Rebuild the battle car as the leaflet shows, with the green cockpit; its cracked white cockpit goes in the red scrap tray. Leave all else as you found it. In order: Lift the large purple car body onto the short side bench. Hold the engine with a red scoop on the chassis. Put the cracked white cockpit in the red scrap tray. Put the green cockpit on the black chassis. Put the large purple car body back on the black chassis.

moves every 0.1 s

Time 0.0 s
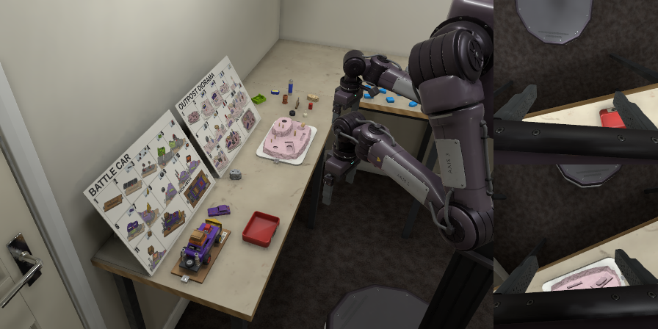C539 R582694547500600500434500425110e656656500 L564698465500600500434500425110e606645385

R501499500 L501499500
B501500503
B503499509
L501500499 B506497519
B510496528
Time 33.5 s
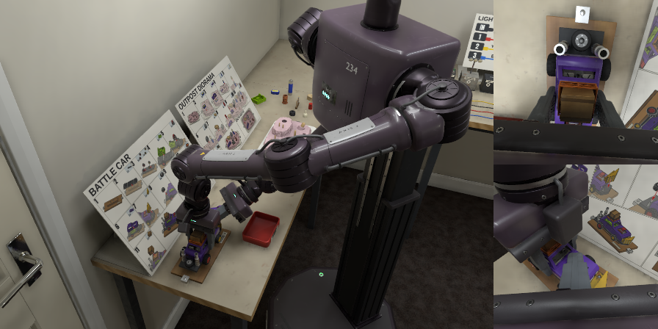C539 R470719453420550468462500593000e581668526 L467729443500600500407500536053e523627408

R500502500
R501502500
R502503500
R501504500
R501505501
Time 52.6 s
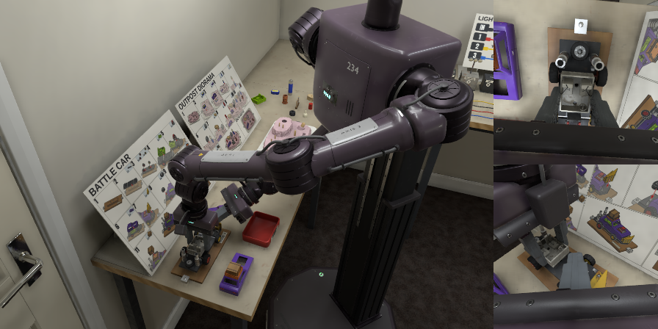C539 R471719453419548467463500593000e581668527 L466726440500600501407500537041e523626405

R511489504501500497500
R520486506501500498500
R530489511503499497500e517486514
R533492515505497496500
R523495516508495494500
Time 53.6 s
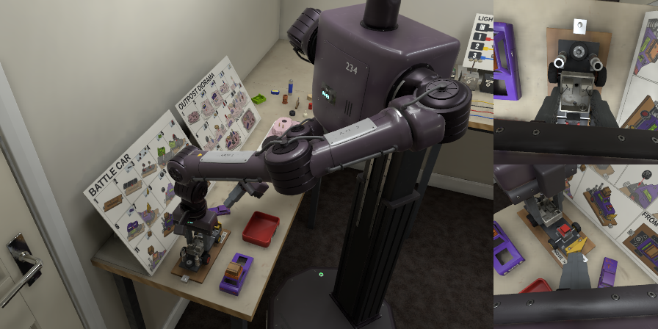C539 R485713467438573472447487584000e588661536 L466727440501600501407500537041e523626405

R497499517511492491540e484512499
R496498518511492491540
R496499520512493491540
R497498521512493491534
R499498522511492490500e457515519
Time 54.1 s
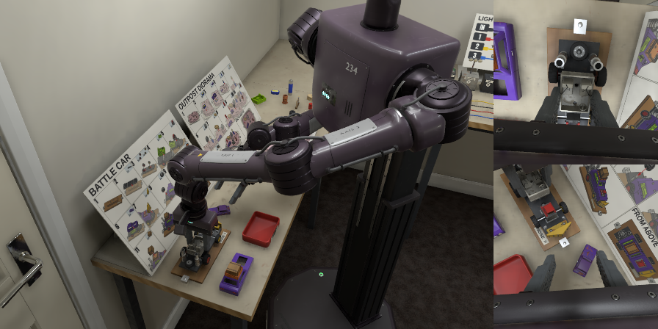C539 R482712477455587481433480571065e577668537 L466726440500600501407500537041e523626405

R500497523510492490500
R500497527509492489500
R500497529508492488500
R500497532507492487500
R500496534507492487500 L502498499
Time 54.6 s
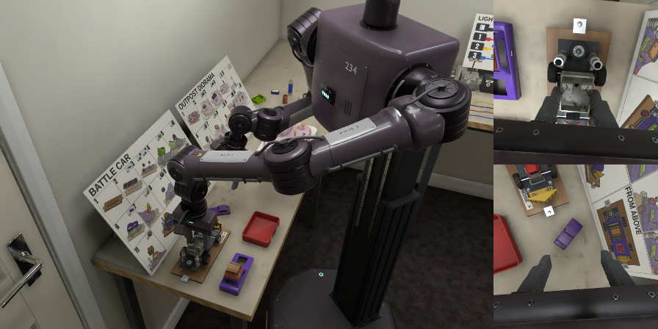C539 R481711492477597490419486557070e562671547 L466727440500600500407500537041e523626405

R501496535507492487500 L502492499
R501496537507492488500 L501486499
R502496539506493488500 L501482500499499501500
R505496540505494489500 L504481501
R507494540503498494500 L515485503e501491488
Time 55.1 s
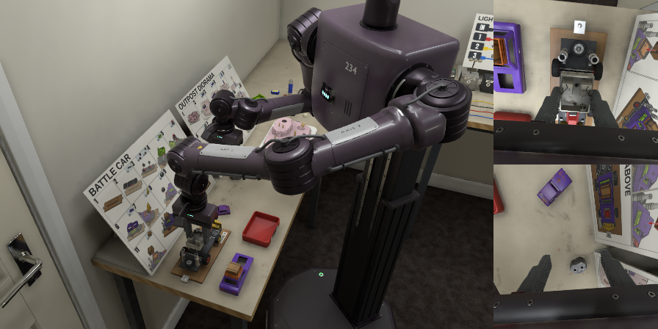C539 R482708513500600500410500544070e558671549 L466720440500600500407500536041e523623401

R509493541502502498500e511494506 L527490506
R512493543501504500500 L538494510
R514494545501505500500 L542496513
R514496546501505500500 L538498514e504500490
R514498544501504500500 L533501515e500495497
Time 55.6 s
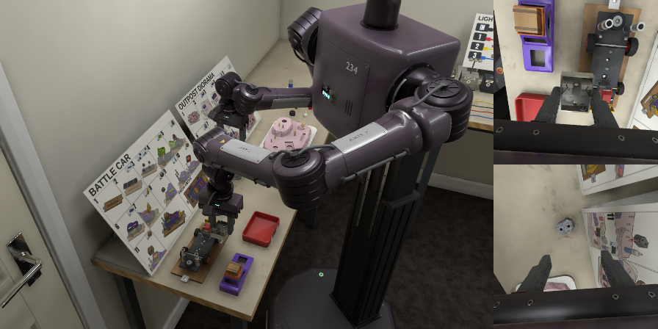C539 R488705537502600501413501549070e569668548 L484716446499600500407499536041e526622391

R515499543501503500500 L530503516
R515499542501503500500 L530503517e498497503
R516499541501503500500 L531503518e496494506
R517500541501503500500 L531504518
R516500538501503500500 L529505518
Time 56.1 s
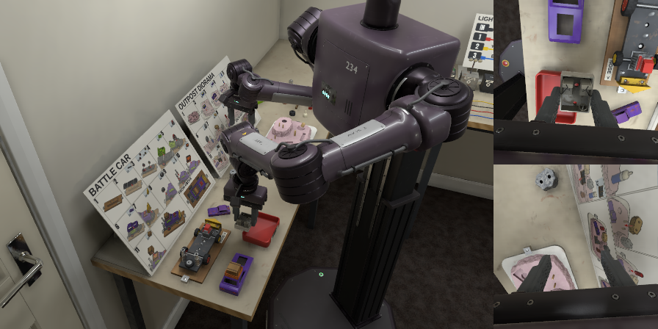C539 R496705561502600501416501554070e574669541 L500718456499600500407499536041e525621393

R514500533501503500500e497506489 L524506516
R512499525 L517506511
R509499516500501500500e496504491 L512504507
R505499509 L507502504
hold
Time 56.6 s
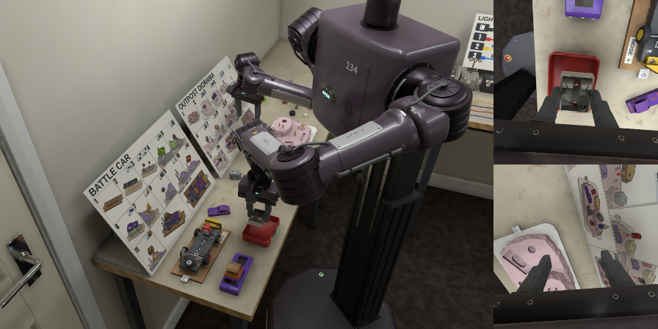C539 R501705573502600501418501557070e573671535 L508721462500600500407500536041e525625396

R502499500501501500500
hold
hold
R504499506500500500496e497503496 L502501500
R508499515500501501500 L503504501
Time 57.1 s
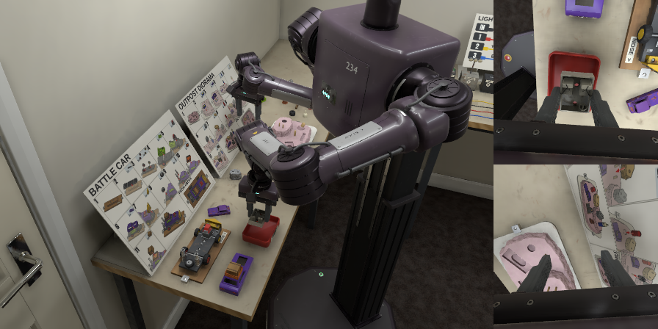C539 R501705573502600502418501557070e573671535 L508721462500600500407500536041e525625396

R512499525500503501500e490506491 L505506502
R516500533500503501506 L506508502
R520502539500504501500e483507497 L505510502
R522503544500505501500 L505511502500501500500
R522503546500505501500 L504511502e500503504
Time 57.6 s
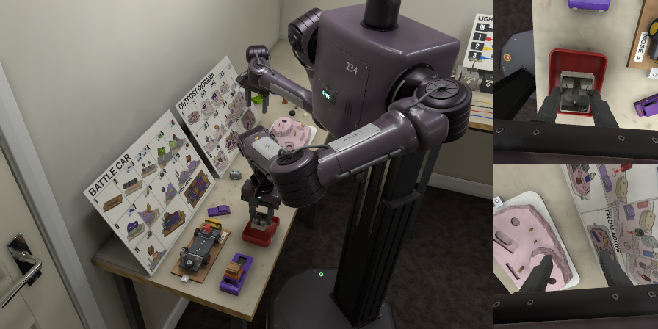C539 R510706593500600500422500563066e565675532 L510727463500600500407500536041e525628398

R522503547501504501500 L502512501
R522504548503502501500 L501513500
R521505548504500502500 L501512500
R519505549506499502500 L501511499
R515505550507497502500 L501510499
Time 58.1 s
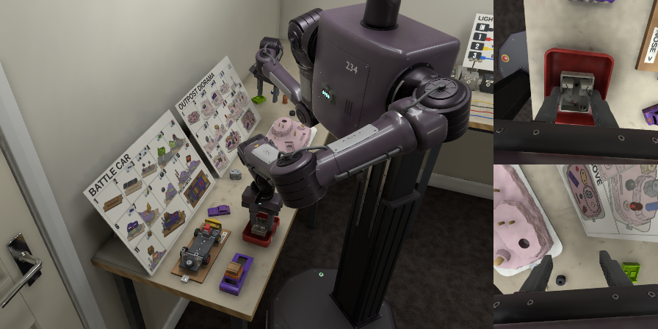C539 R521709619497600504424495565066e552676539 L511733464500600500407500537041e526631400

R507505550508491501500 L500508499
R498506548509485500500 L500505499
R492506542510483500500
R490504534509483500500
R492502524507483499500
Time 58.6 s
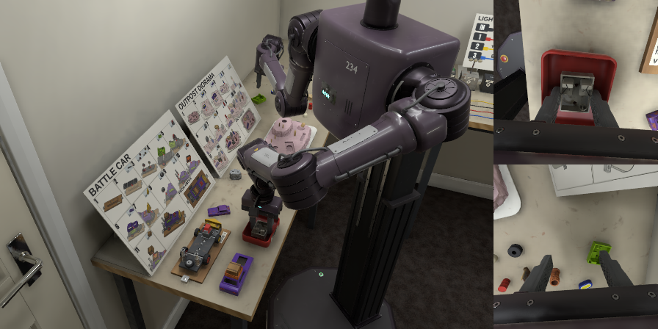C539 R519713643493598517411486543066e536673548 L510736464500600500407500537041e526632400

R494501516504482498500
R496500512503481497500
R496500512503481496500
R496501510502482496500
R497501509502482497500
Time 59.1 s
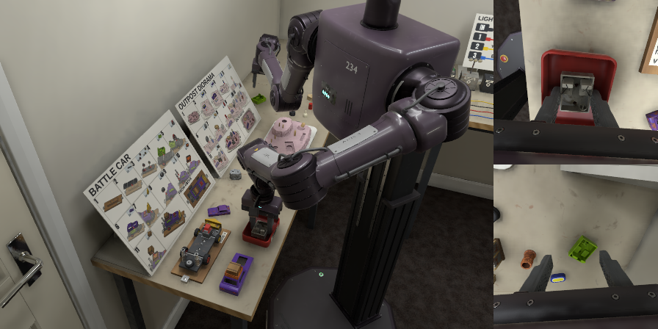C539 R516714650492598519401490509066e532671552 L510736464500600500407500537041e526632400

R498501508502482497500
R499501506502482497500
R499500505502482496500
R499501505502481496500
R499500505502481497500
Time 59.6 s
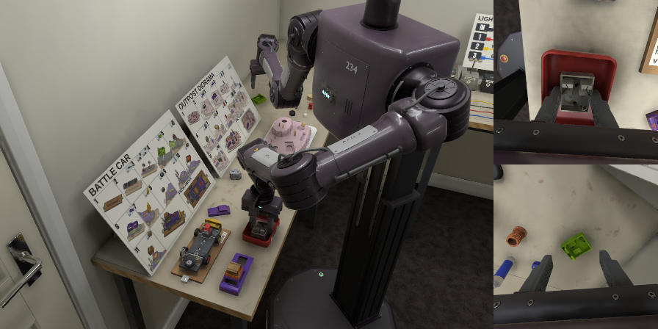C539 R515715654492598519404497473066e532669554 L510736464500600500407500537041e526632400

R499500504501482497500
R499501503501482497500
R499501503502482497500
R499500503502482496500
R499499502502482496500
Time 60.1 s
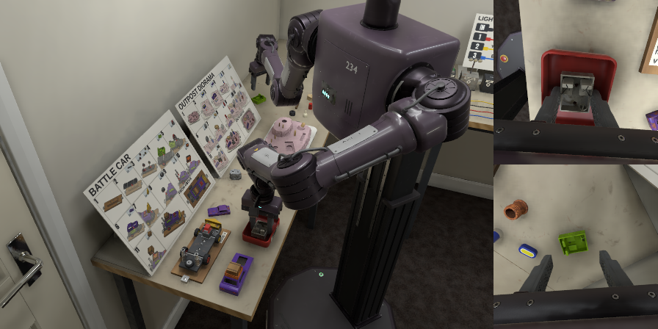C539 R514716656492598519417504445066e533668556 L510736464500600500407500537041e526632400

R499500501501482497500
R500501500500482498500
R500500501500482498500
R500500500499482497500
R500500500499482497500
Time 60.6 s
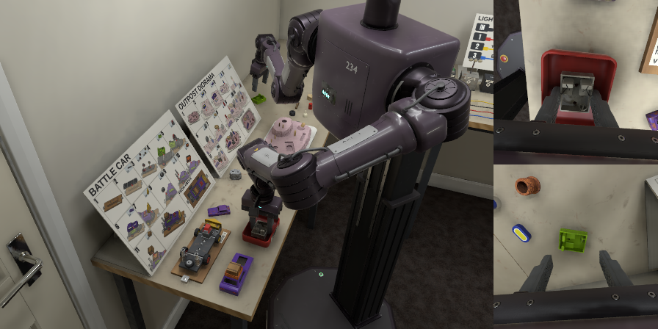C539 R513717657491598516444509418066e534667559 L510736464500600500407500537041e526632400

R500500500499481498500
R500500500499481498500
R500500500499482498500
R500499501499482498500
R500500500499482497500
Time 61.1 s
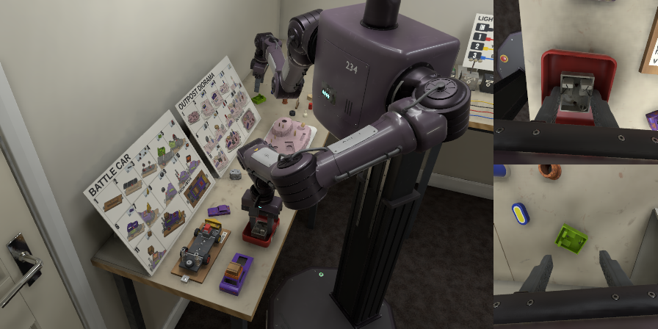C539 R512717657491599511477509403066e534665562 L510736464500600500407500537041e526632400

R500500500499482497500
R501499500499482498500
R501499500499481498500
R500499500499481498500
R500499500499482497500
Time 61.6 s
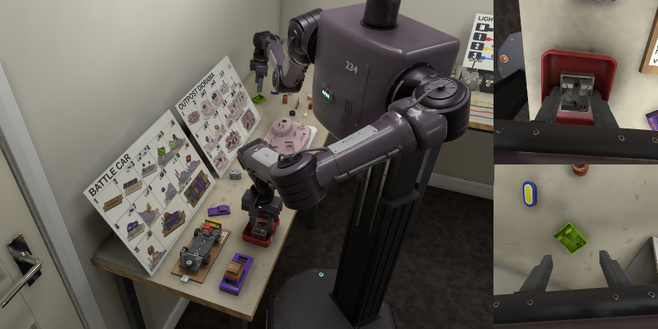C539 R511717658493600506513507401066e535661567 L510736464500600500407500537041e526632400

R501499499499482497500
R501499499499482498500
R501499499499482498500
R501499499498482498500
R501498499499482498500
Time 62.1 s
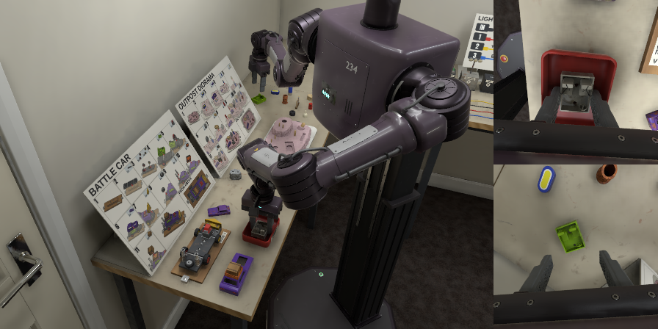C539 R511718657496600502546503411066e535658571 L510736464500600500407500537041e526632400

R502499499499483498500
R502500499499486498500
R501499500500490498500
R501499499500493499500
R502499499499496500500
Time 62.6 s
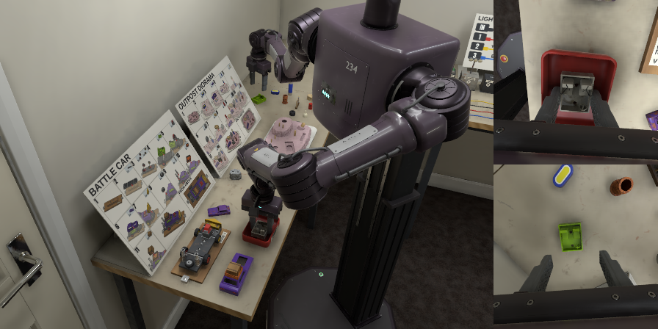C539 R512718657500600500566500425066e536655573 L510736464500600500407500537041e526632400

hold
hold
hold
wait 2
R500498499
hold
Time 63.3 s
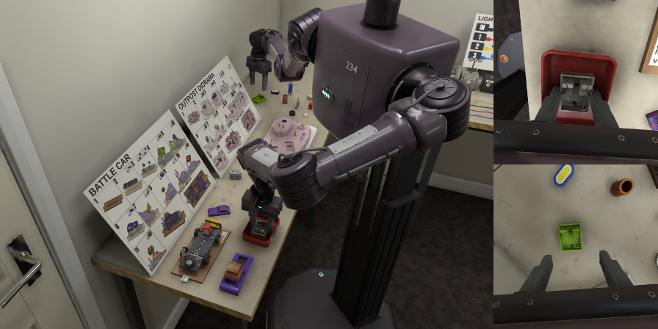C539 R512717657500600499567500425066e536655574 L510736464500600500407500537041e526632400

R501498499
hold
hold
L501501499500500500515
L501501499500500500506
hold
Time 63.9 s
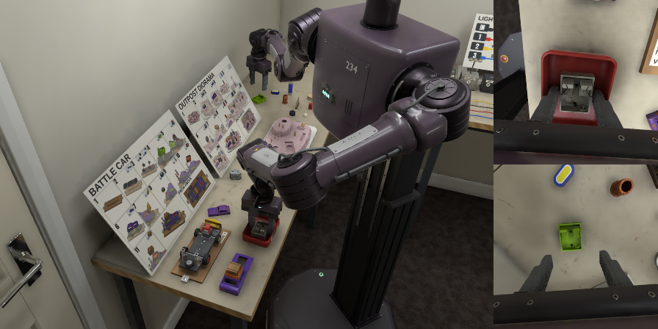C539 R512717657500600500567500425066e536655574 L510736464500600500407500537048e526632400

hold
L501499500500500501494
hold
hold
hold
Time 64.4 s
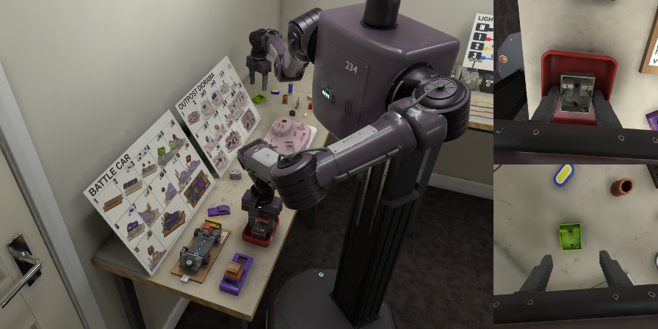C539 R512717657500600499567500425066e536655574 L510736464499600500407500537050e526632400

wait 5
L501500499500500500503
L502499499
hold
hold
L501500500500500500494
hold
hold
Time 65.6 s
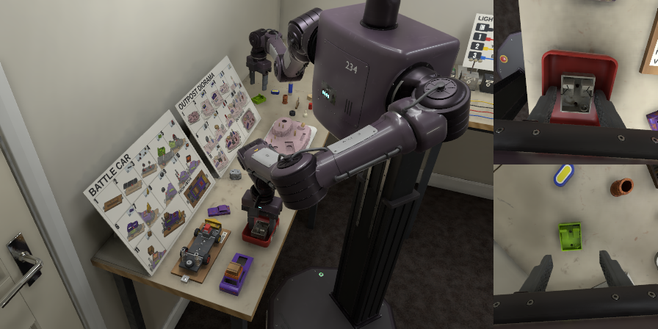C539 R512717657500600500567500425066e536655574 L510736464500600500407500537053e526632400

L501499499500500500504
hold
hold
hold
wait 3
R501500499501500500492 L502493499
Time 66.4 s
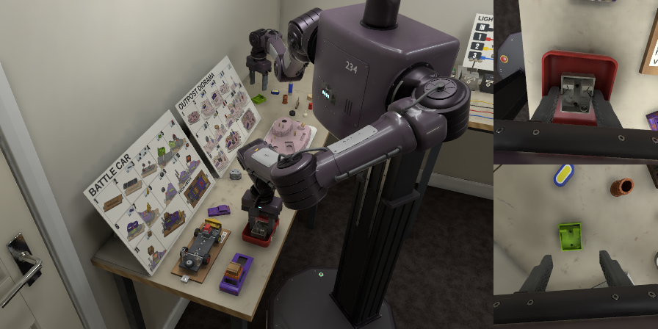C539 R512717657500600500567500425066e536655574 L510736463500600500407500537047e526632400

R501502500 L502485499
R502504501 L501478499
R502505503 L500473498
R502506504 L500468491500499500500
R502507503 L500468481
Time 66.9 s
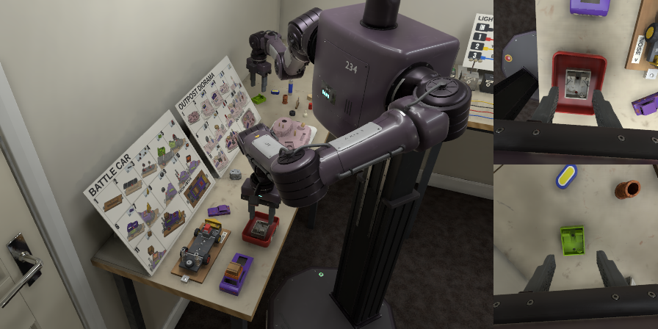C539 R512721659500600500567500425058e537654575 L510722461500600500407500536047e525626395

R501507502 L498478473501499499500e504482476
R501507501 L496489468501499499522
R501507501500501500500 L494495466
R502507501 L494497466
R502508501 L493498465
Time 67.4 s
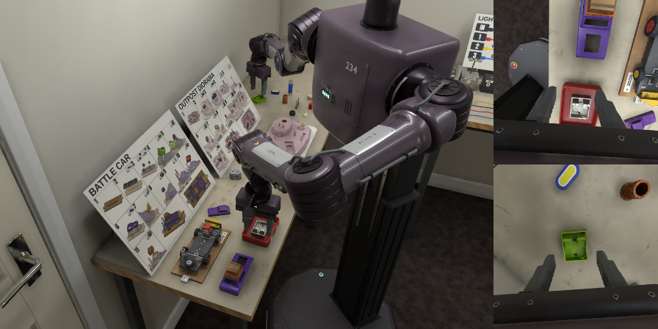C539 R512725660500600500566500425058e537651578 L507717445501600501406500535054e530619381

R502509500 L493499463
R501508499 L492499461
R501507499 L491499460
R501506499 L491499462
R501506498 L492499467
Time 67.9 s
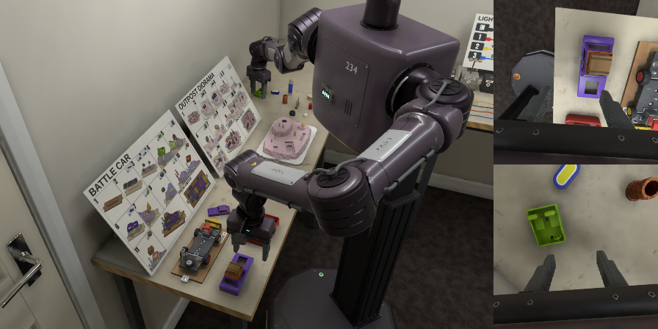C539 R512730660500600500566500425058e536649579 L502716422501600501406500535069e539615368

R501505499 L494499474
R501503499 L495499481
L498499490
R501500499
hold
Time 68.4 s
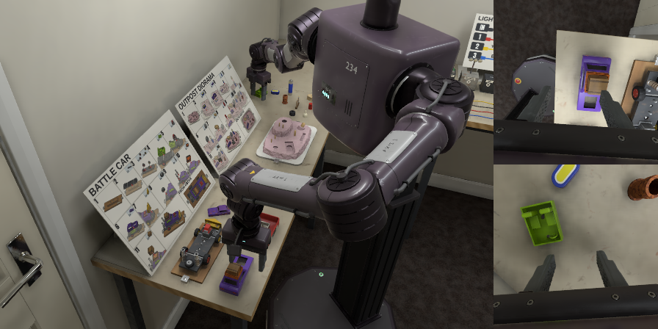C539 R512732660500600500566500425058e536648579 L500716416501600501406500535069e542614365

hold
R501494500501500500505
R501489499
R502486498500499500500
R502485498499498500500
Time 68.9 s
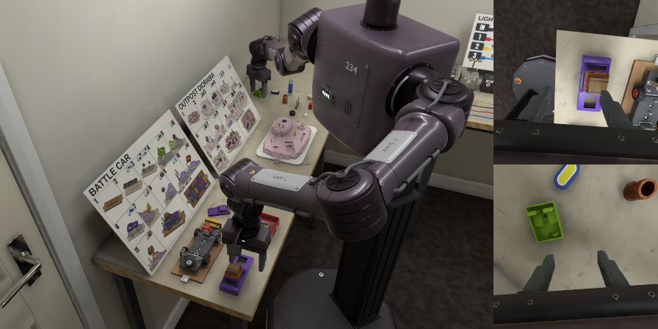C539 R512727660501600501567500425063e537650578 L500716416501600500406500535069e542614365

R502486493500495501500
R504489487500493501497
R506493485500494500500
R504495488500496500500
R503498493
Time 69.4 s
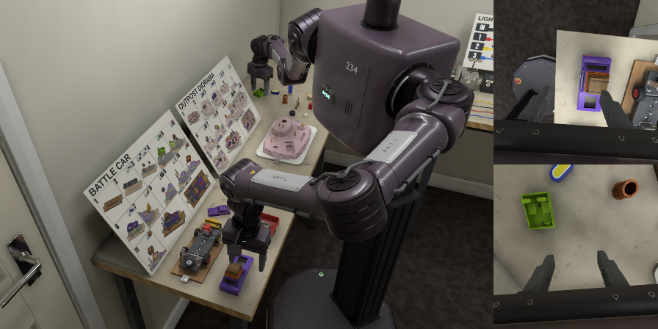C539 R513723655500600501573501432060e539657572 L500716416501600500406500535069e542614365

R502500498499499500500
hold
R501499500
hold
hold
hold
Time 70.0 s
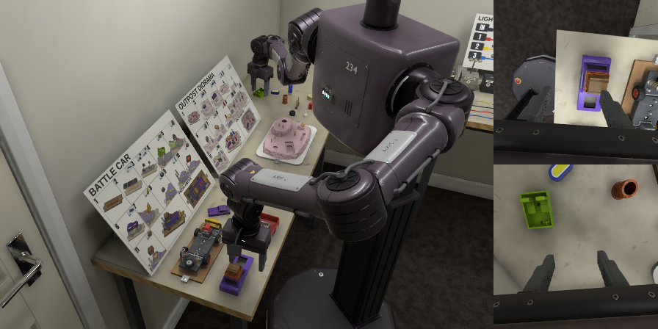C539 R513723654500600500574500432060e539657572 L500716416501600500406500535069e542614365

B498496500
B493486500
B486474500
B481465500
B480463500
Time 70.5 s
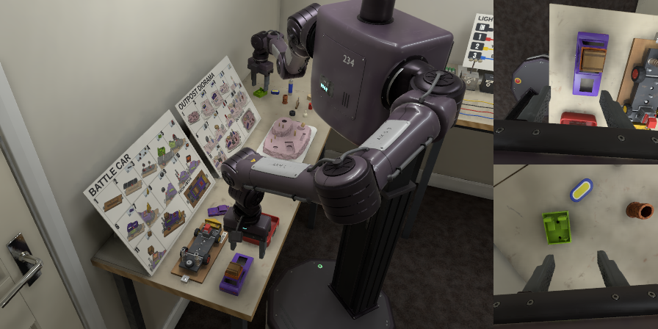C539 R514723668500600500574500432060e539657584 L500716429501600501406500535069e542614376

B483470500
B490483500
hold
L501503490501500500500
hold
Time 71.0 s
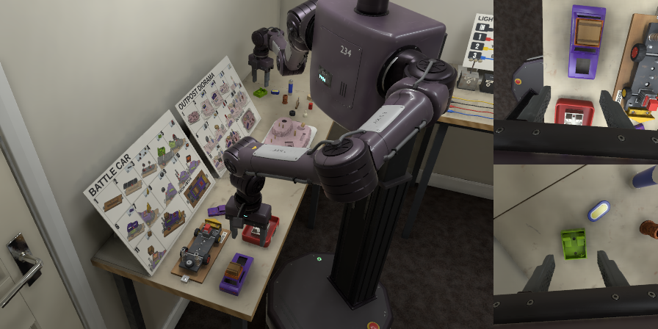C539 R514723675500600500574500432060e539658592 L501716436501600500406500535069e543614385

hold
L501497507
hold
hold
hold
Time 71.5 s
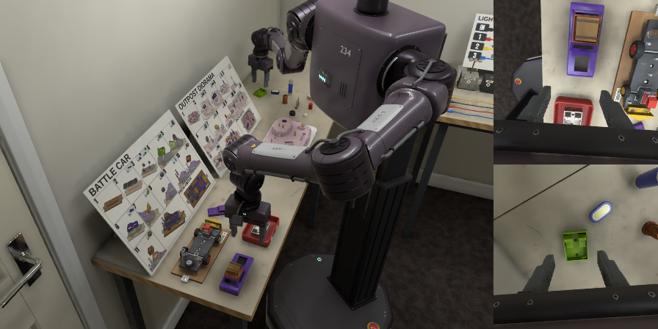C539 R514724676500600500574500432060e539657593 L500716437501600500407501535069e542614386

hold
hold
R501502500500500500503
R501504501
R501506500
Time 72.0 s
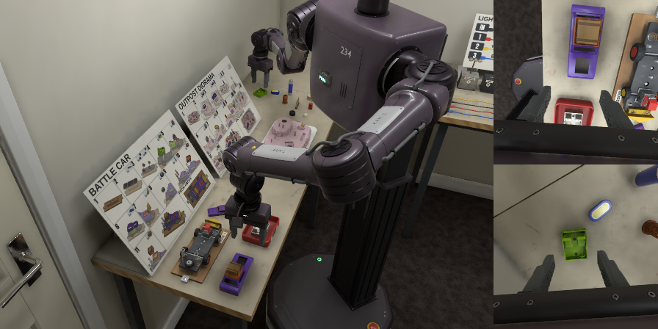C539 R514725675500600500574500432062e539657593 L500716437501600500406501535069e543614386

R501508499
R501511498500499500495
R501511499
R501512499
R502512499500500501505
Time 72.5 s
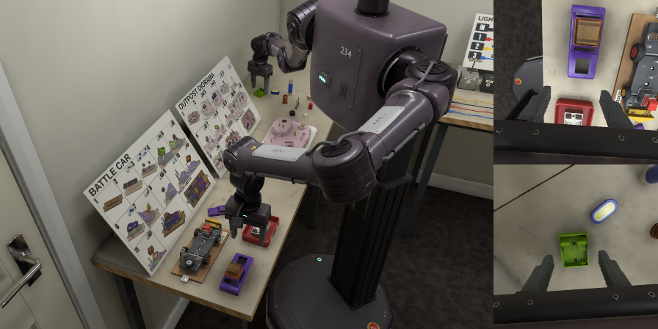C539 R514731675500600500574500433058e540656594 L500716436501600500406501535069e543614386

R502510499
R502508499
R501506499
R501504500
R501502500
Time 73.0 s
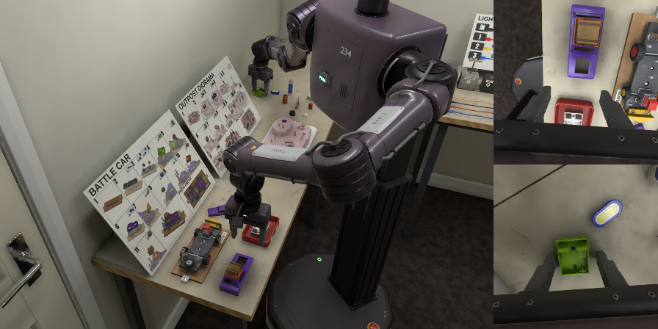C539 R514735675500600500574500433058e540655595 L500716436501600500406501535069e543614386

hold
hold
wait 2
R500499500500500500492
R500500501
R500500501
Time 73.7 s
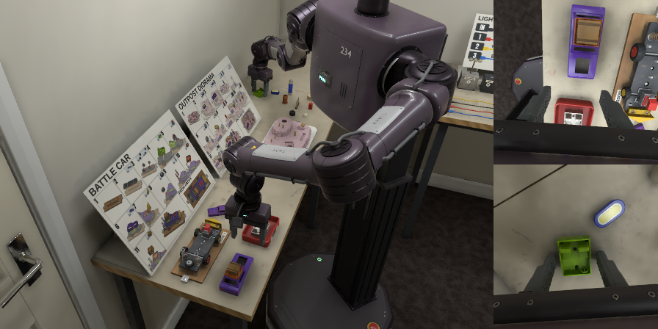C539 R514736675500600500574500433058e540654596 L500716436501600500406501535069e543614386

R501500500
hold
hold
R501499499500500500460
R501500499500500500460
R501500499500500500490
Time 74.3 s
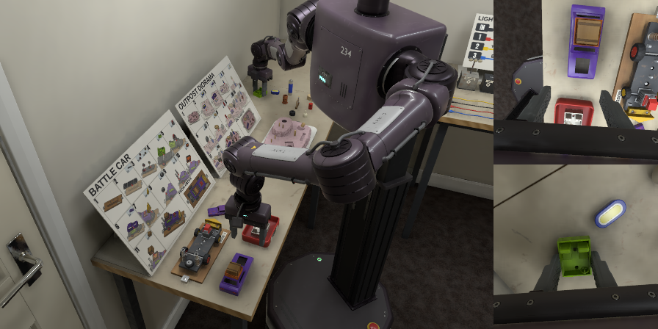C539 R514736675500600500574500433041e540654596 L500716436501600500406501535069e543614386

R501500500500500500490
R501500500500500500490
hold
hold
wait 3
R501491500
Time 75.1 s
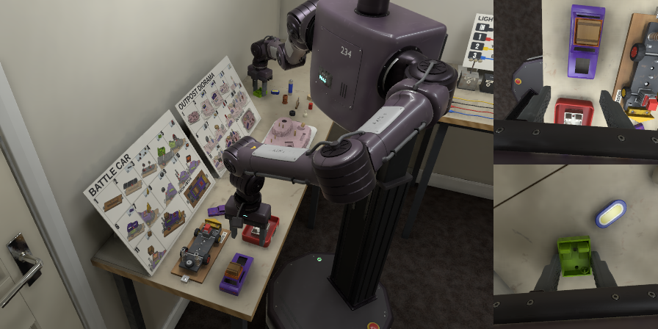C539 R514736675500600500574500433041e540654596 L500716436501600500406501535069e543614386

R501483500500501500500
R501476500500502500500
R502473498500505500500
R502471499500510500500
R502474499500515500500
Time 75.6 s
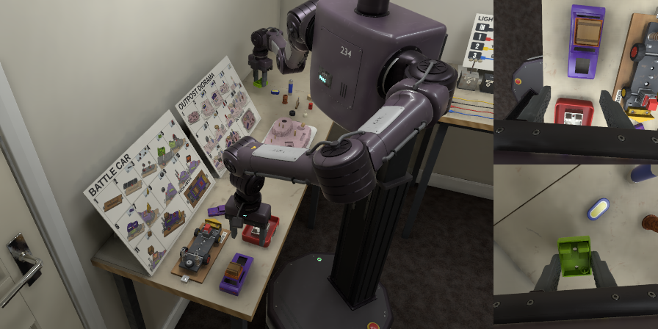C539 R514722675500600500566500425041e539657593 L500716436501600500406501535069e543614385

R500482499500518501500
R500490500500519501500
R500494500500518502500
R500496500501518502500
R501497500502518502500
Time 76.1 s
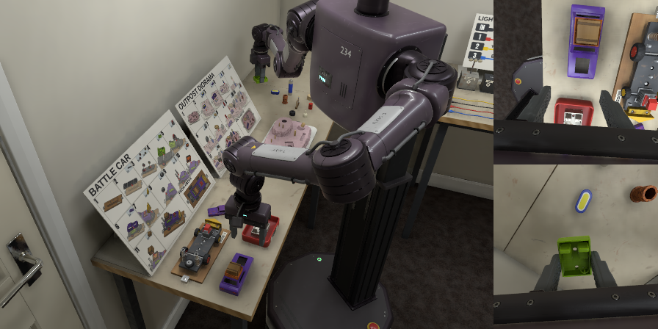C539 R513718676498600501539502408041e537659590 L500716436501600500406501535069e543614386

R502498500502518503500
R501499500502518503500
R501498500501517503500
R501498500501517503500
R502498501502518503500
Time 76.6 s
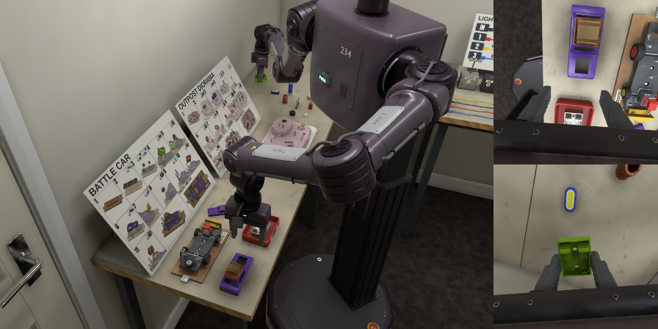C539 R513717676493600506502506400041e536663586 L500716436501600500406501535069e543614386

R502498501502518502500
R501499500501518502500
R501499500501518503500
R502498501502518503500
R502499501502518503500
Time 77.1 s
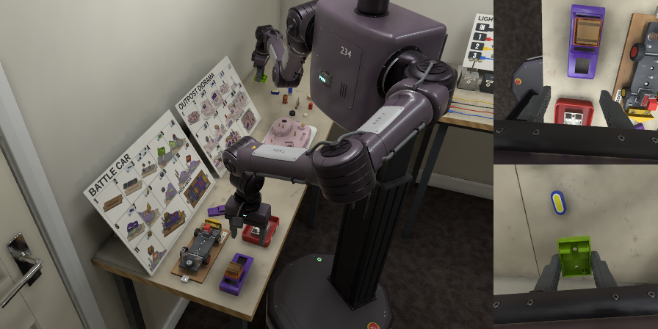C539 R514717677492599511471508405041e535665582 L500716436501600500406501535069e543614386

R502499501502518503500
R502499500501518503500
R502498500501518502500
R502498500502518502500
R502498500502518503500
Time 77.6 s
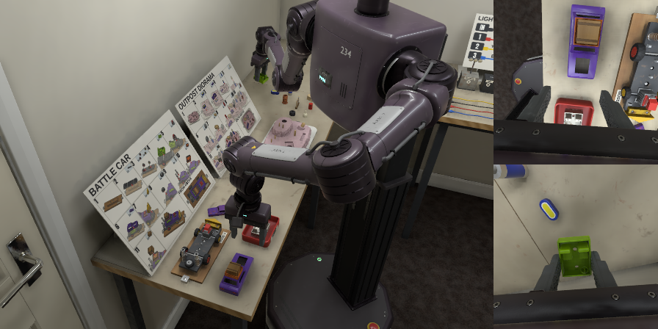C539 R514717677492598518437509423041e535667579 L500716436501600500406501535069e543614386

R502498500501517503500
R502498500500517503500
R502499498499518503500
R502499497499518504500
R503498496499518504500
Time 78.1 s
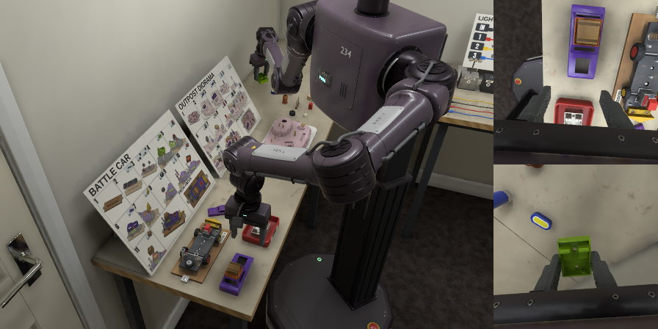C539 R515716676492598520414503448041e534669577 L500716436501600500406501535069e543614386

R504497496498518504500
R504497495498518503500
R504498495498518503500
R504498494499517504500
R504497493499517504500
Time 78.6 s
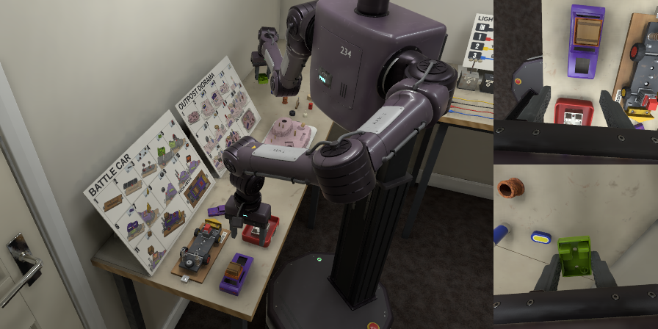C539 R516715674492598519402496480041e534670575 L500716436501600500406501535069e543614386

R504497492498518503500
R505497491498518503500
R506498491499518504500
R505498491499518504500
R505497491498517503500
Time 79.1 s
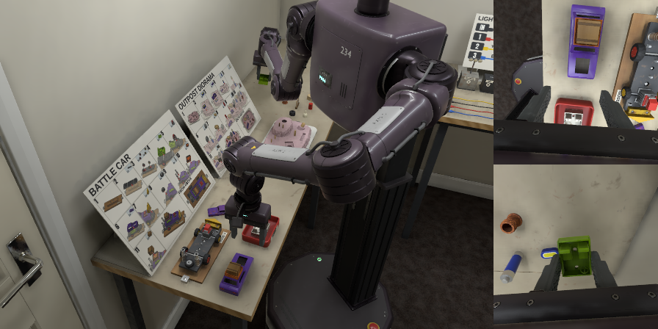C539 R518714669492598520402489515041e534672571 L500716436501600500406501535069e543614386

R505497491498517503500
R504497492499516503500
R503498492499514503500
R503498494499510502500
R503498496499507502500
